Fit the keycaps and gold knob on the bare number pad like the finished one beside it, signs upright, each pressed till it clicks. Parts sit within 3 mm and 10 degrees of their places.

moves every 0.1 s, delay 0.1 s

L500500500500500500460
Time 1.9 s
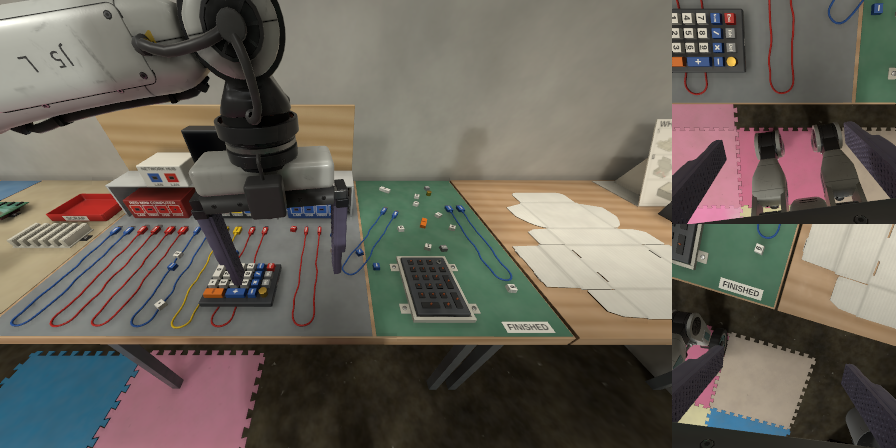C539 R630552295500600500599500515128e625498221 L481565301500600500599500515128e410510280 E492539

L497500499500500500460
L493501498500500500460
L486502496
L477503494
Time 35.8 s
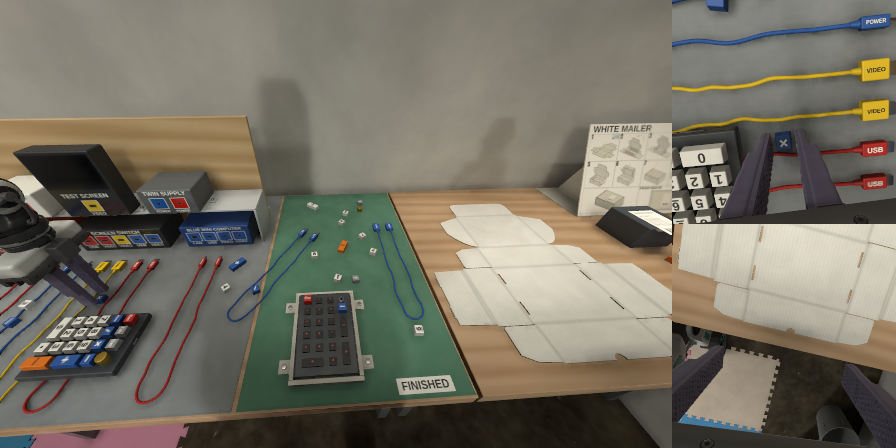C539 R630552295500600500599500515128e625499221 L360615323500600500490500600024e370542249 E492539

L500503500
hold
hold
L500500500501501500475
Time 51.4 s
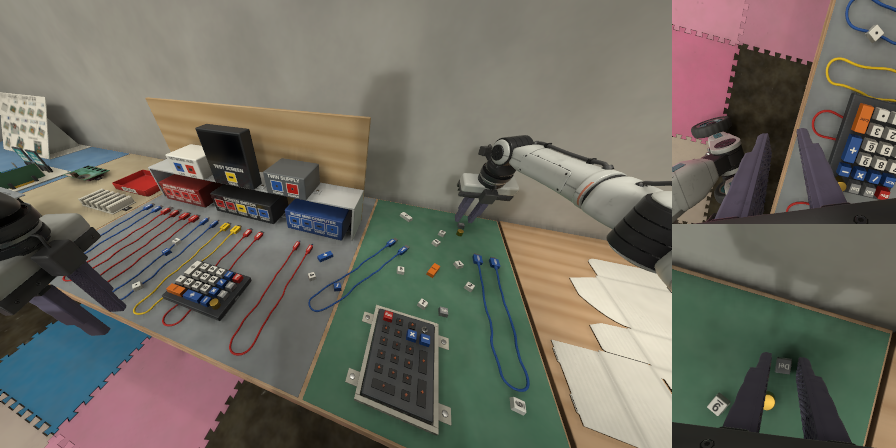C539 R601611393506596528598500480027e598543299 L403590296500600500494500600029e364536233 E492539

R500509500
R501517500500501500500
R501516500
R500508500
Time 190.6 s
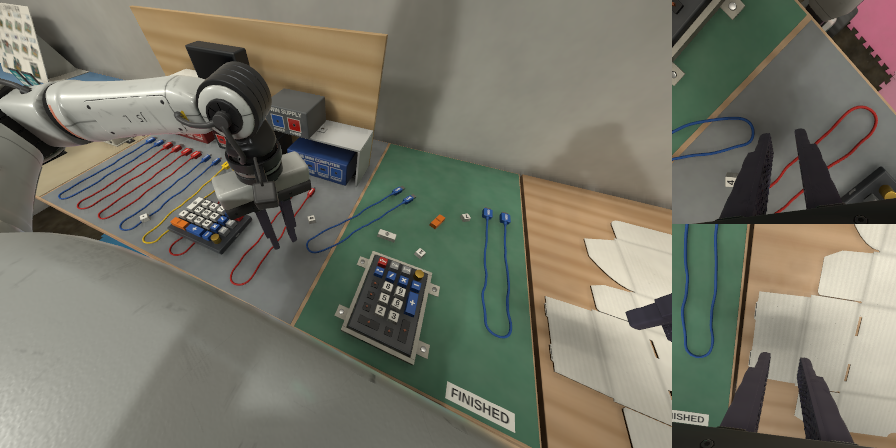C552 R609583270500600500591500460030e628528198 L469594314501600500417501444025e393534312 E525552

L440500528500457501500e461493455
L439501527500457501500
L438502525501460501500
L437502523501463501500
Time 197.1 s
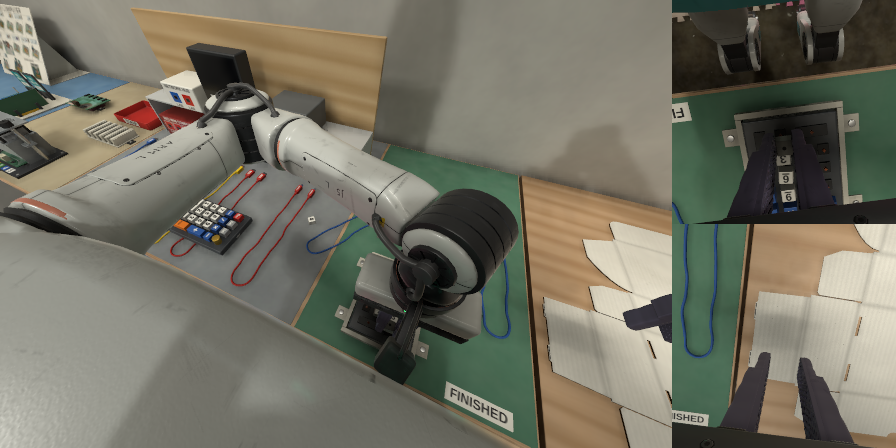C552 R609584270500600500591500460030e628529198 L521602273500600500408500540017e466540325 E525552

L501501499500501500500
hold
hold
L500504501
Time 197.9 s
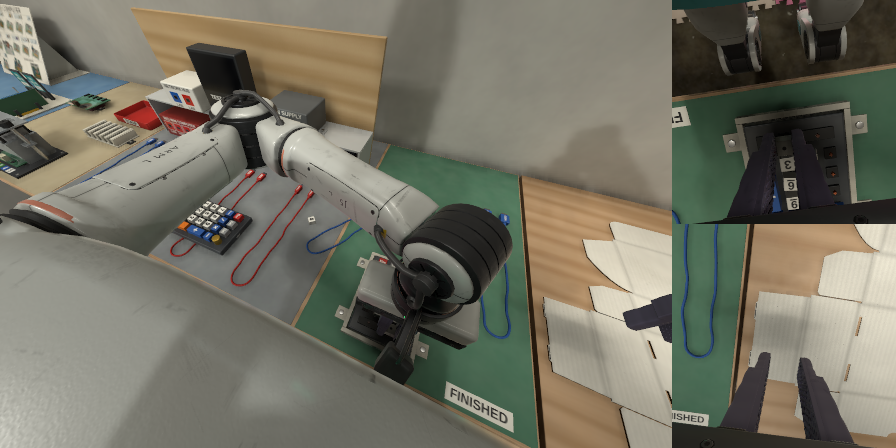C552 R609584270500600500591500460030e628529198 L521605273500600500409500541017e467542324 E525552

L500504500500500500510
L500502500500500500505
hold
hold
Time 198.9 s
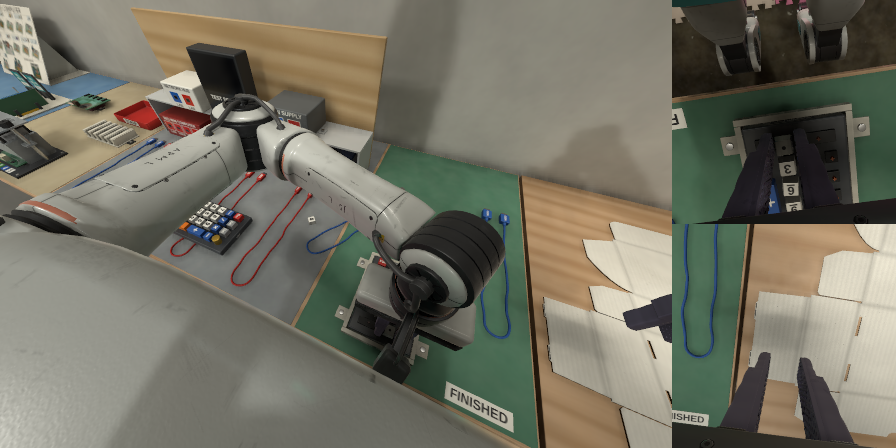C552 R609584270500600500591500460030e629529198 L521607273500600500409500541022e467543324 E525552

L501491502
hold
hold
hold
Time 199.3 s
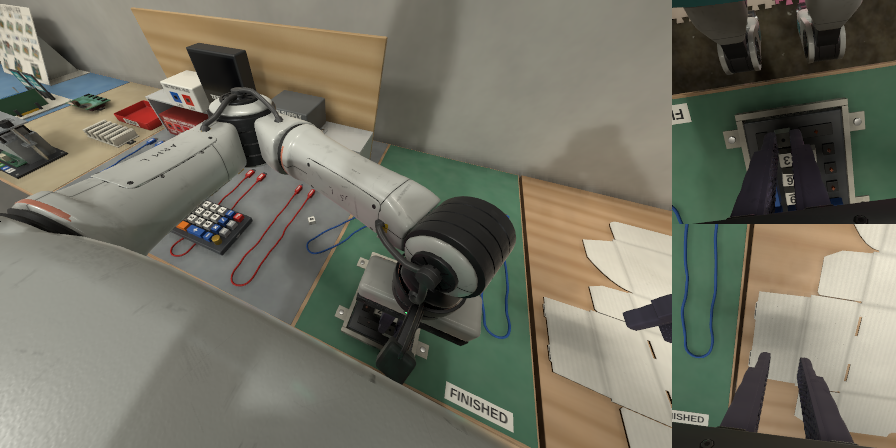C552 R609584270500600500591500460030e629529198 L522603273500600500409500541007e467541324 E525552

hold
hold
L500504500
L500507500
L500507500
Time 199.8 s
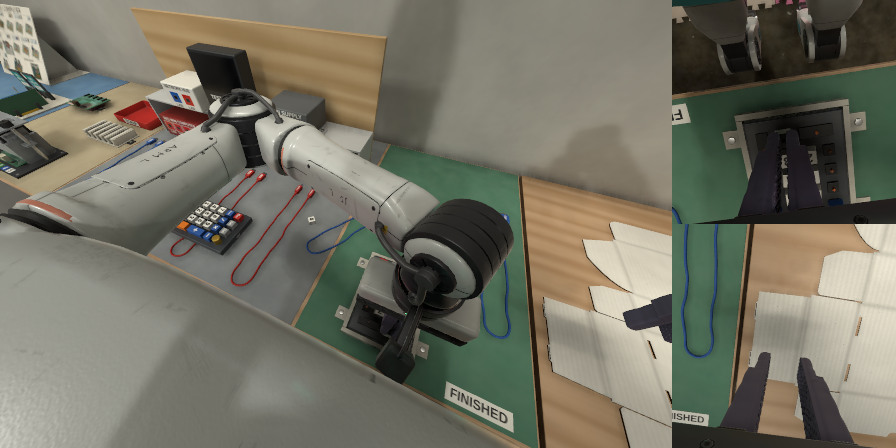C552 R609584270500600500591500460030e629529198 L522604273500600500409500541007e467541324 E525552

L500509500
L500512500
L500513500
L500514500
hold
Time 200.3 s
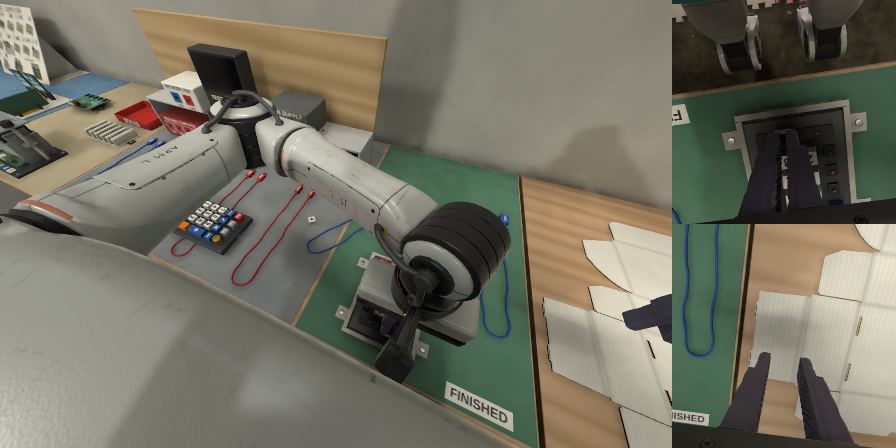C552 R609585270500600500591500460030e629529198 L522605274500600501409500541007e467542325 E525552

hold
R499501507500502500497 L500504500
R497502515500504500500 L500495500499500500523
R492503527500508500500 L500489501
R488504538500511500500 L498486502
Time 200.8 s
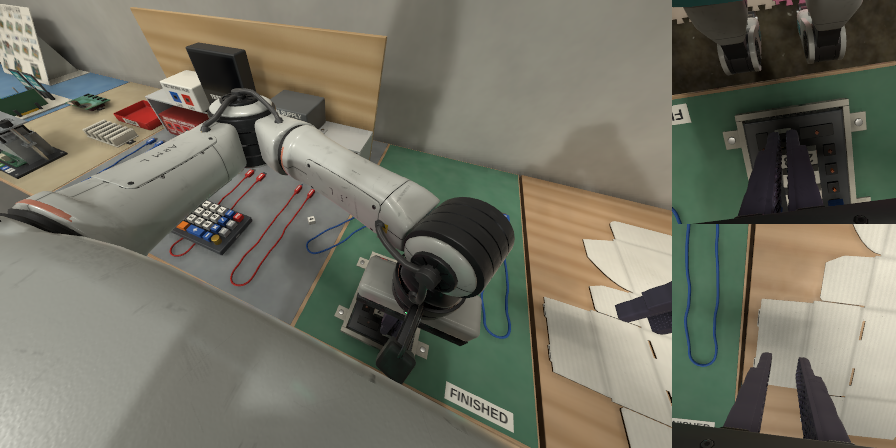C552 R608585274500600500590500455027e628528201 L522603273500600500409500541007e467541324 E525552

R484506550500515500500e493494551 L492484508
R482508559500519500500e488494556 L486482515
R481509562501524500500 L477481524
R480510563501527500500 L469482532
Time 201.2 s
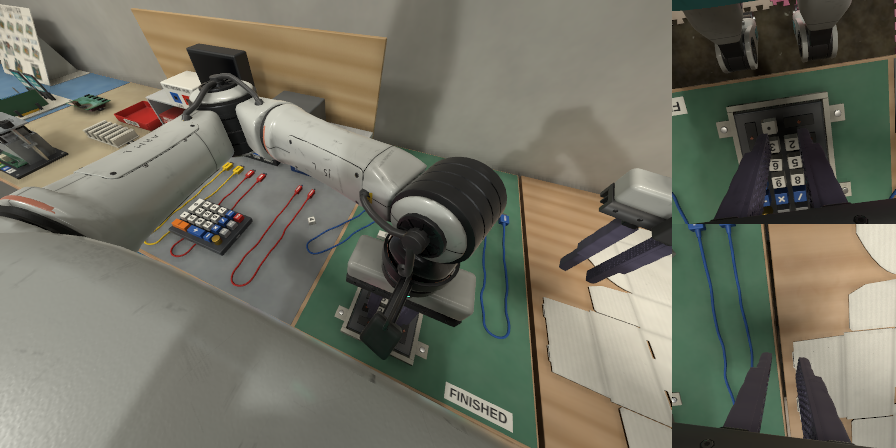C552 R601588297500600499576500434027e625527223 L517596278500600500409500541030e462538326 E525552

R481511563501528499500 L462485539
R481514563501528499500 L457487545
R481518561501525500500 L455490547
R482521558502521500500 L455492547
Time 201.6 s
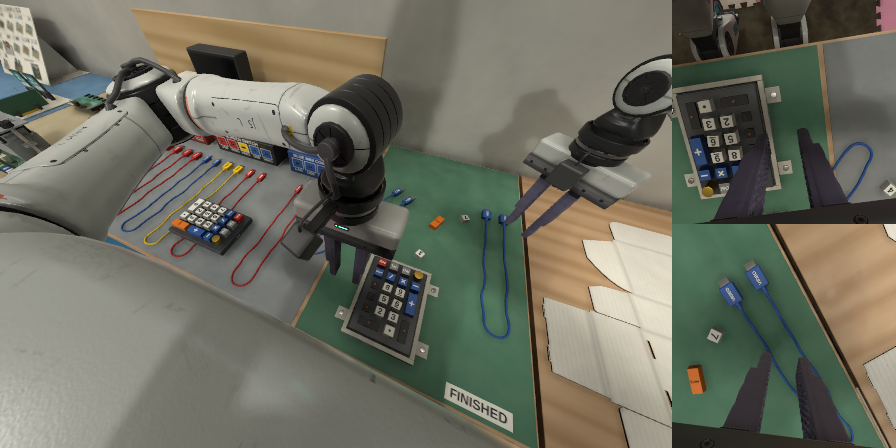C552 R592594324500600499543499410027e612528249 L500590296501600500409501541030e437535329 E525552

R486524548502517499500 L454494547e439495483
R490526536501513499500 L454495548
R496523521501509499500 L455495548
R499517509502505499500 L455496547501500501500
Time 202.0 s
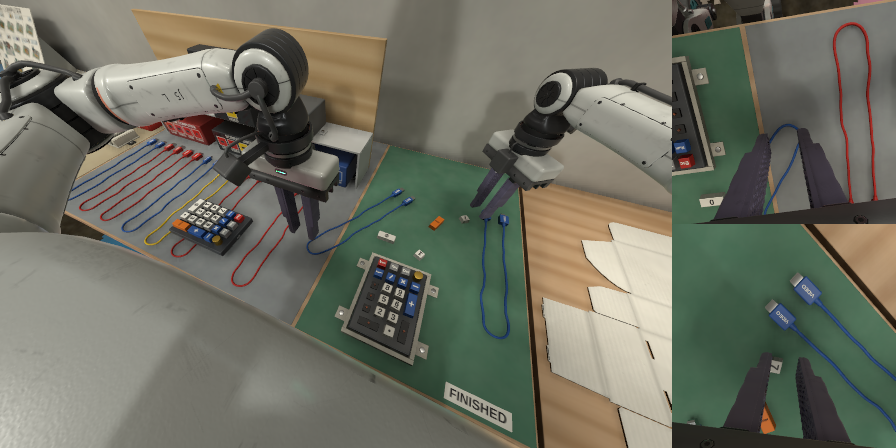C552 R586604342500600499520499402027e592534267 L480587316501600499409501541030e409534322 E525552

R501508503502503500500 L459496543
R501503501 L464497538
R501501501500500500500 L471498531
L477498524
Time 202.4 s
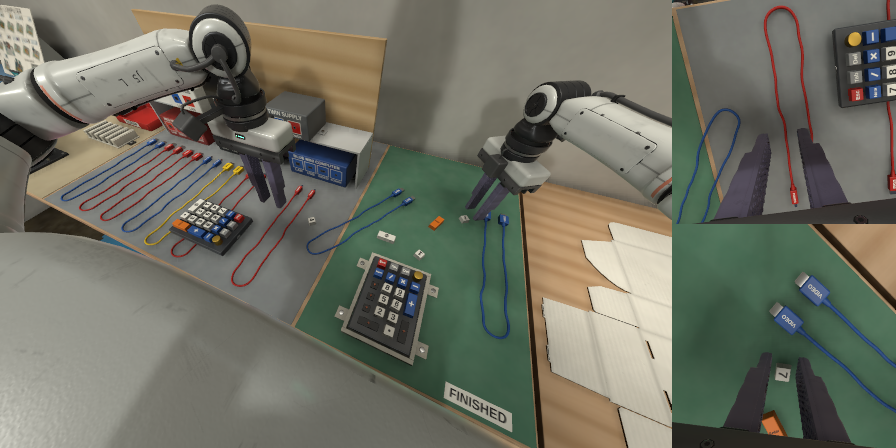C552 R586608343500600500516500401027e589536268 L463586334500600499409501541030e394534313 E525552

L484498517
L491499510
L496499504
L499500501
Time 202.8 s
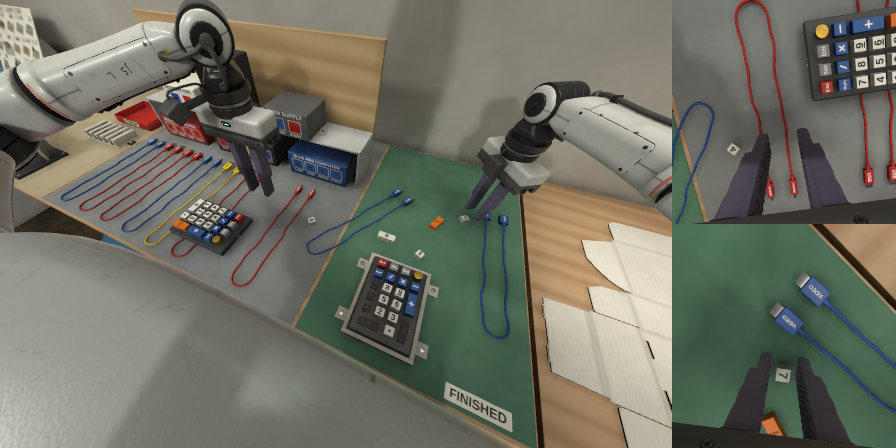C552 R586608343500600500517500401027e589537268 L457585340500600500409500541030e390534310 E525552

hold
hold
R500508499
R500516499500501500500
R500516499
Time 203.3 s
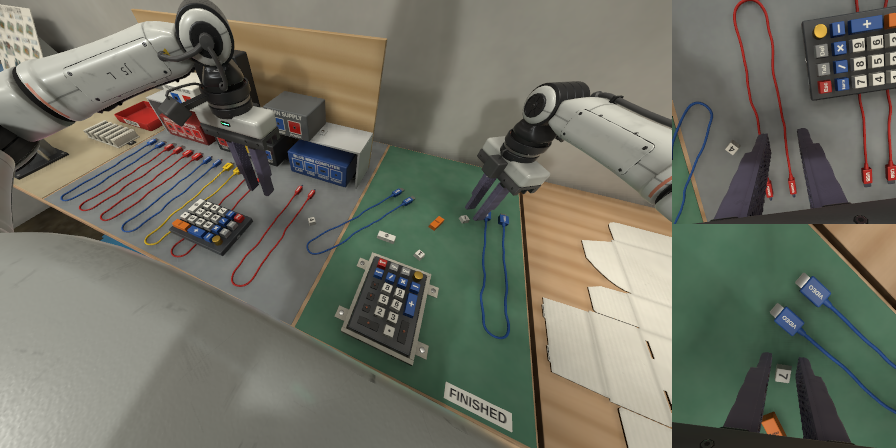C552 R586609343500600500517500401027e589537268 L457585341500600500409500541030e390534310 E525552

R500509500
R500503500
R500501500
R500500500500500500473
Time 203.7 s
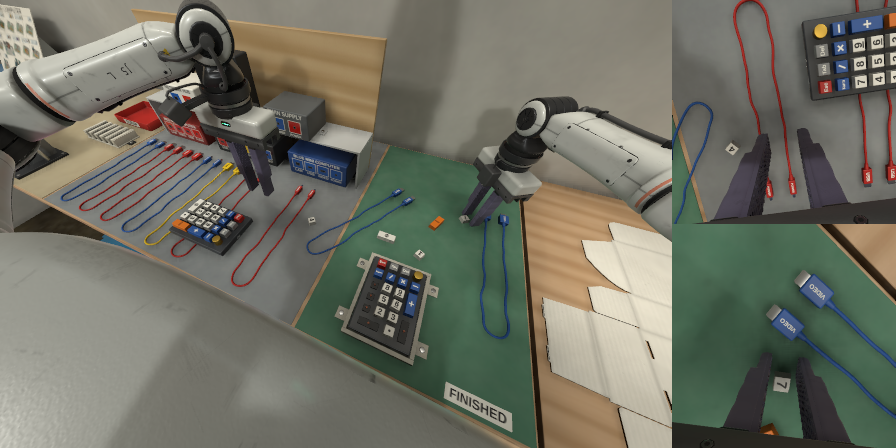C552 R586613343500600500516500401027e589540268 L457585341500600500409500541030e390534310 E525552

hold
R500500500
hold
hold
hold
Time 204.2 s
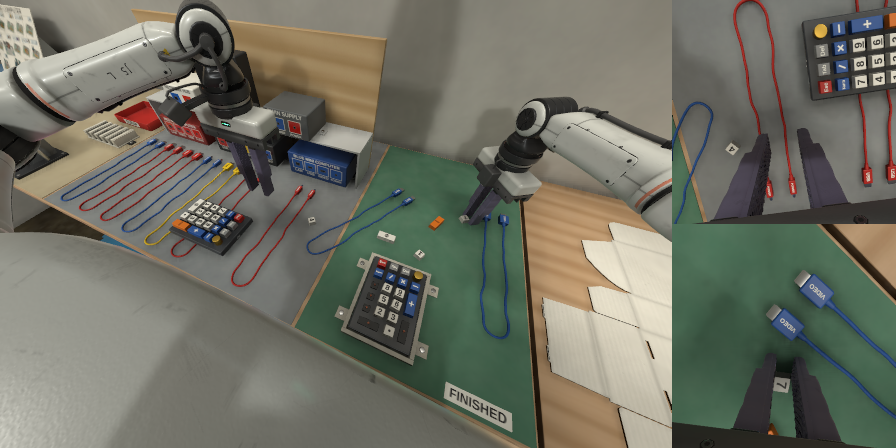C552 R586613343500600500516500401018e589540268 L457585340500600500409500541030e390534310 E525552

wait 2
R500495500
R499489499500499500500
R496482497500495500500e507487496
R490478494500490500500
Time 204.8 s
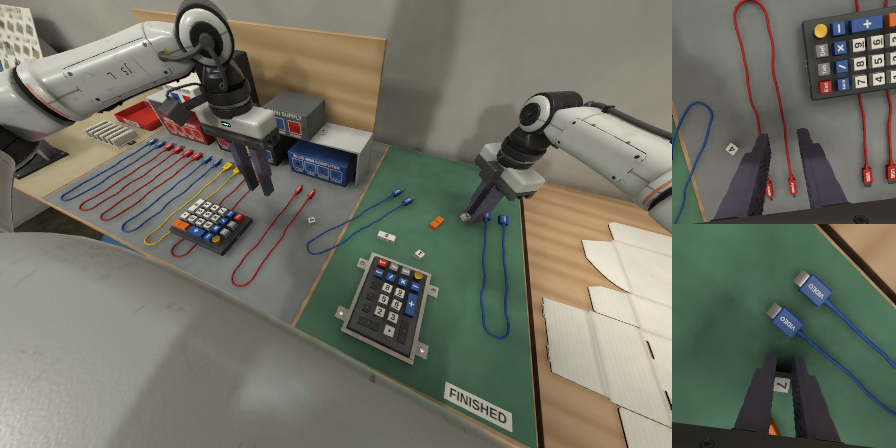C552 R586611343500600500516500401017e589539268 L457585340500600500409500541030e390534310 E525552

R479477487500480500500
R468478479500469500500
R457481472499459500500
R449485468498451500500e509489492
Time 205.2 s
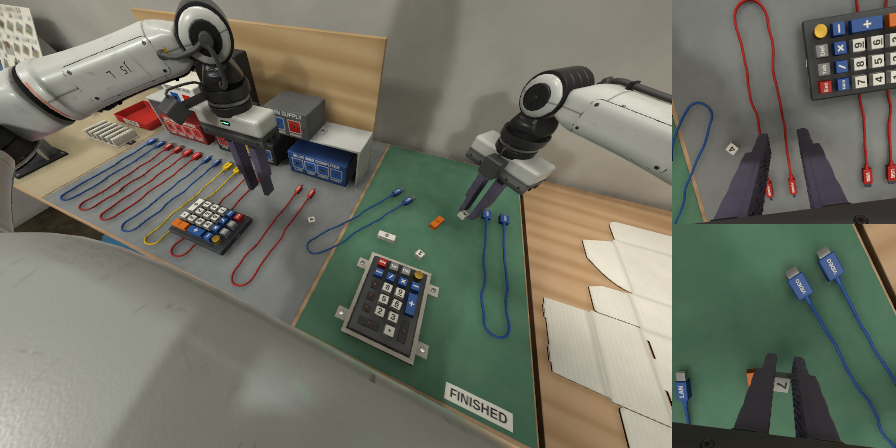C552 R577601337501600501544501410017e596532264 L457585340500600500409500541030e390534310 E525552

R445489465498447500500 Le499497501
R444493464498445500500
R444496464499444501500
R443499464499444501500
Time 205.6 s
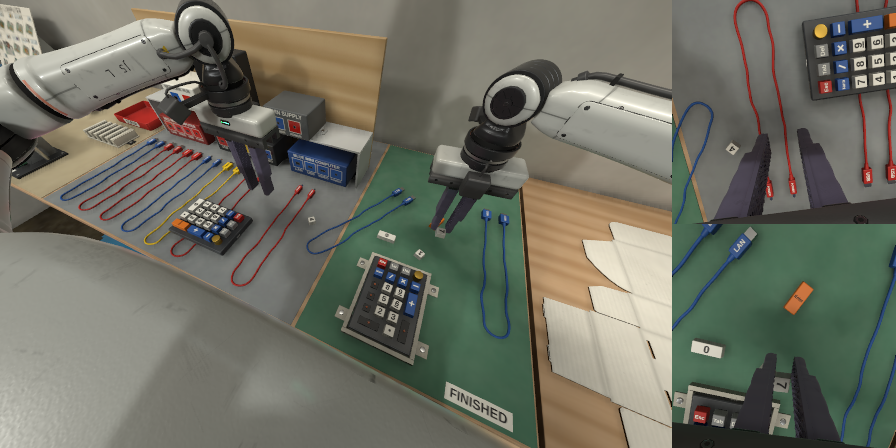C552 R555596323501600501594499467017e599528262 L457585341500600500409500541030e390533310 E525552

R443501465499444500500
R445504466499445500500e481500513
R450506469499446500500
R457507473499448500500
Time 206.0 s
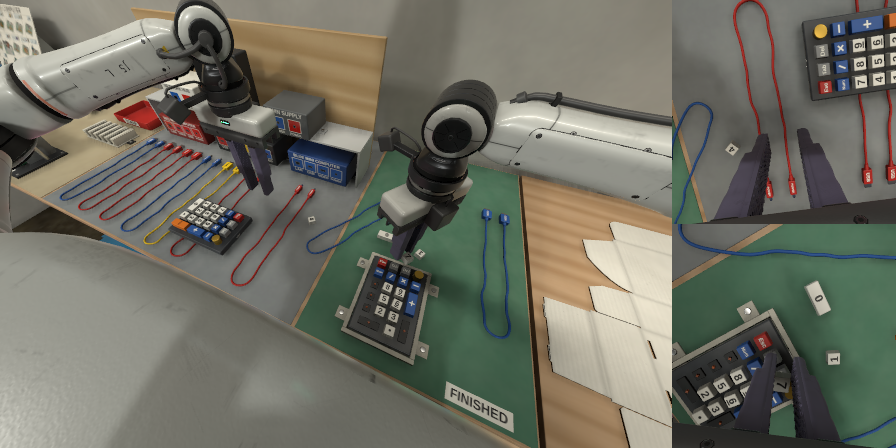C552 R528596306501600501582499557017e593529266 L457584340500600500409500541030e390533310 E525552

R467510478499455500500
R476511484500464501500
R485511491500476501500
R493509496500486500500
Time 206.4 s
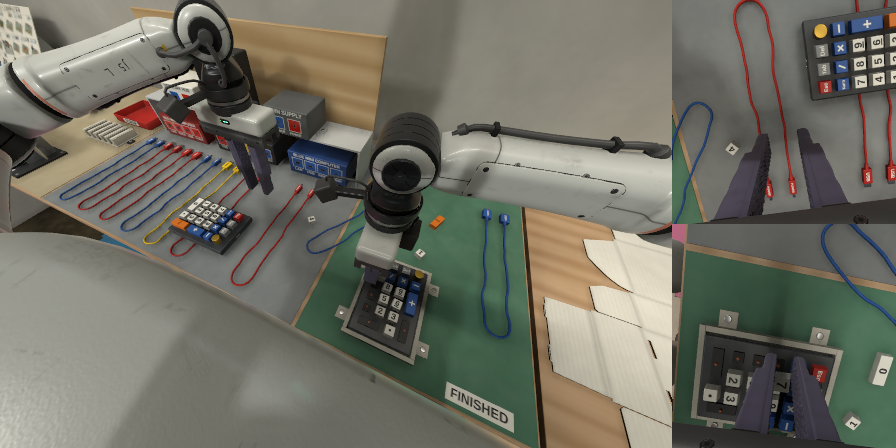C552 R515600297500600500533500594017e586531270 L457584341500600500409500541030e390533310 E525552

R498505499500493500500
hold
R500500500
hold
hold
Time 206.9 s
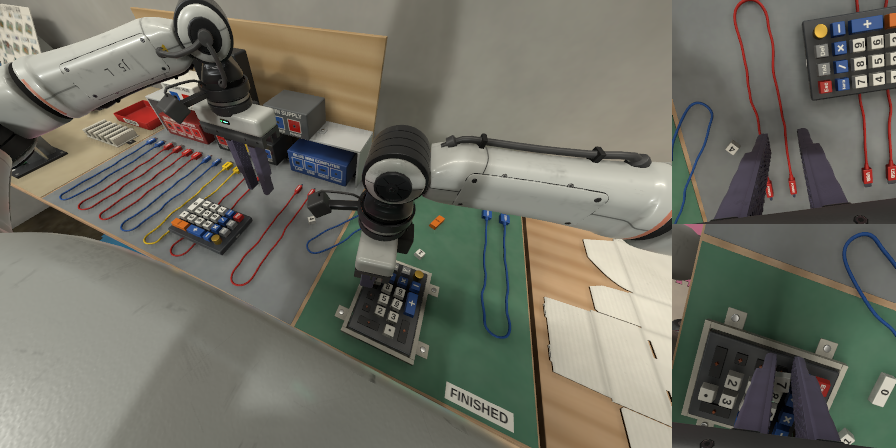C552 R514602297500600500524500597017e584533271 L457584340500600500409500541030e390533310 E525552

R500503500
R499506499499499500500
R499508499
R500508500500499500500
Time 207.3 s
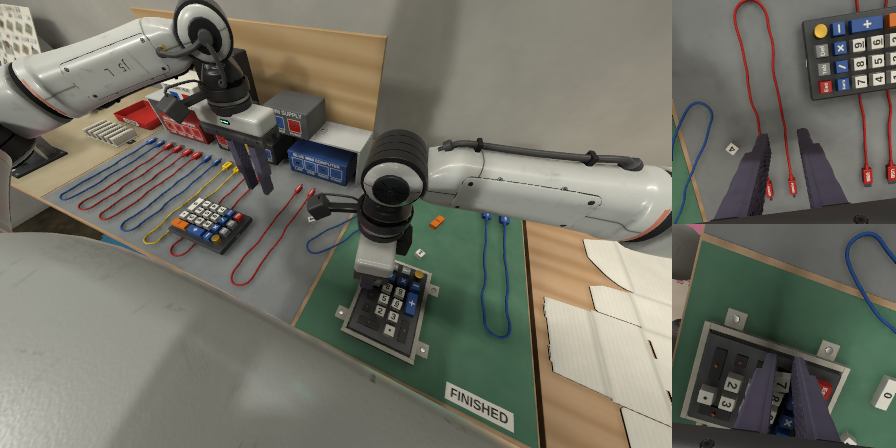C552 R513604296500600499523500597017e584534271 L457584340500600500409500541030e390533310 E525552

R500506500
R501504500500500500510
R500502500500500500505
hold
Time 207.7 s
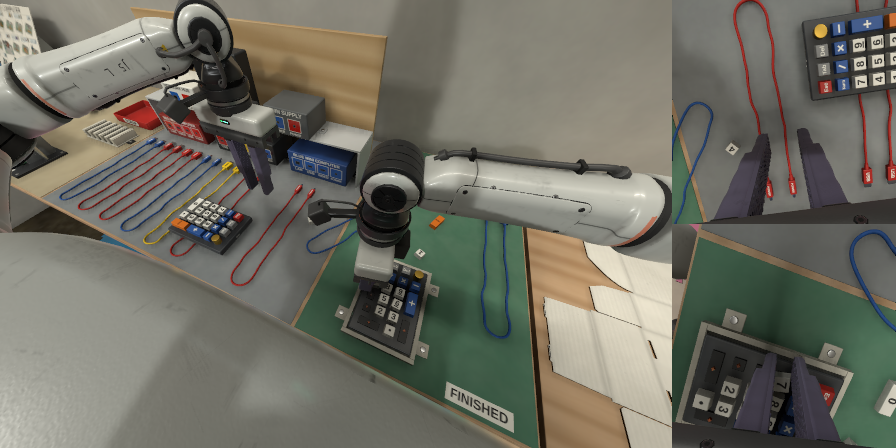C552 R513606296500600500523500597017e584535271 L457584340500600500409500541030e390533310 E525552

R500500500
hold
hold
hold
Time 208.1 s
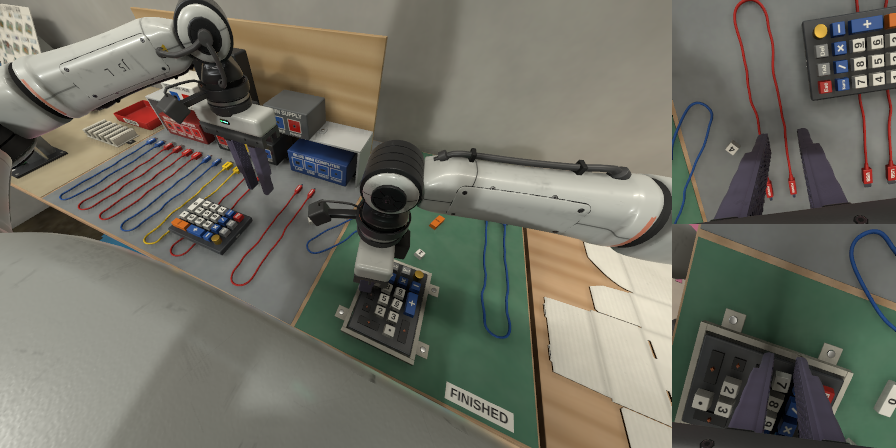C552 R513606296500600500523500597022e584535271 L457584340500600500409500541030e390533310 E525552

hold
R500492500e501491500
R501486500e501490500
R508491498e508494496
R515501496
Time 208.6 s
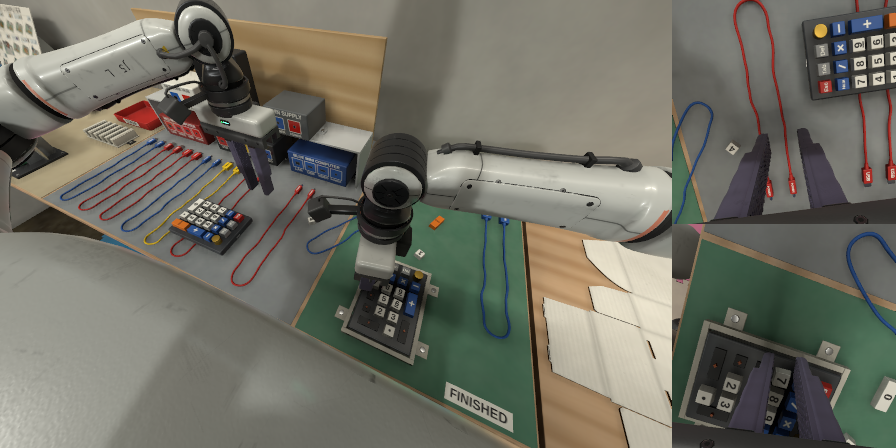C552 R514604296500600500523500597022e584533271 L457585341500600500409500541030e390533310 E525552

R512503497
hold
R500500500
R500500500500500500486
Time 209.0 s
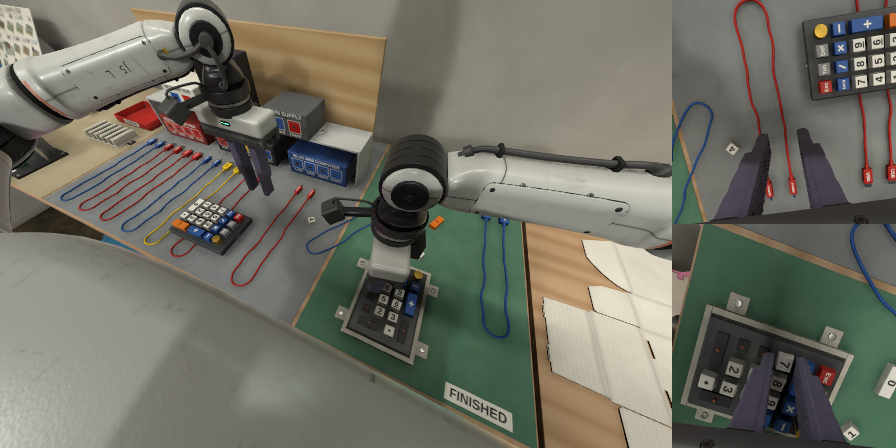C552 R518604295500600500523500597022e588533269 L457585340500600500409500541030e390533310 E525552

hold
hold
hold
hold
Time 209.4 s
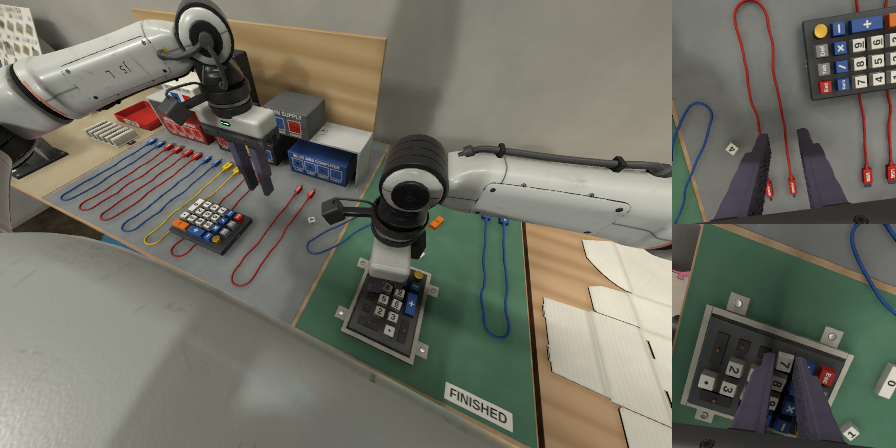C552 R518604295500600500523500597010e588533269 L457585340500600500409500541030e390533310 E525552

hold
hold
R500503500
R500505500500501500500
R500504500500504500500
